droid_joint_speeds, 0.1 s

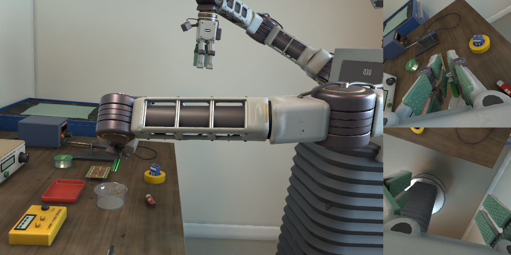R joints 124 40 -104 93 -64 97 -129, 562 -167 339, 0 0 -100, 0 -100 0, 112. L joints 81 25 -86 37 -36 73 -103, 781 128 137, 5 -86 -52, -97 8 -23, 13. Torso joints 280. Camera 695 908 389, -11 -97 -23, -99 8 10

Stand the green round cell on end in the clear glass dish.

[0.00, 0.00, 0.00, 0.00, 0.00, 0.00, 0.00, 0.00, -0.53, 0.32, 0.53, 0.26, 0.61, -0.42, 0.01, 1.00, 0.000]
